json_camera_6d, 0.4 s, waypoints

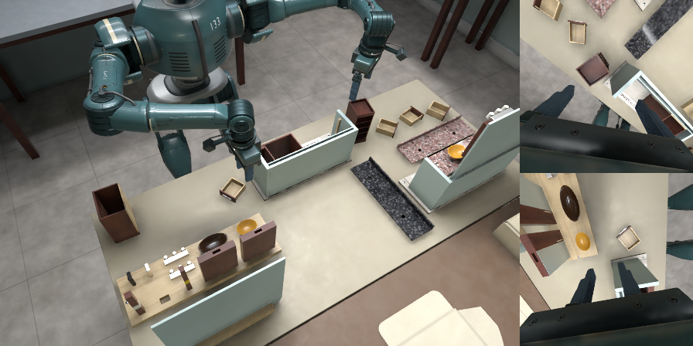R -42 -6 1035, 1 60 80, -48 -70 53, 41. L 311 -271 1164, -1 60 80, -52 68 -51, 110. Base. Camera 1039, 0 -59 -81
{"right": {"position": [-0.042, -0.006, 1.035], "rotation": [-0.877, 0.390, -0.280, -0.480, -0.700, 0.529], "gripper": 0.041}, "left": {"position": [0.311, -0.271, 1.164], "rotation": [0.854, 0.424, -0.303, -0.521, 0.682, -0.514], "gripper": 0.110}, "base": [0.000, 0.000, 0.000]}

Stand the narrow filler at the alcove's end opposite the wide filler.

{"right": {"position": [-0.098, 0.071, 0.978], "rotation": [-0.877, 0.386, -0.285, -0.480, -0.702, 0.527], "gripper": 0.041}, "left": {"position": [0.311, -0.270, 1.164], "rotation": [0.854, 0.424, -0.303, -0.521, 0.682, -0.513], "gripper": 0.110}, "base": [0.000, 0.000, 0.000]}
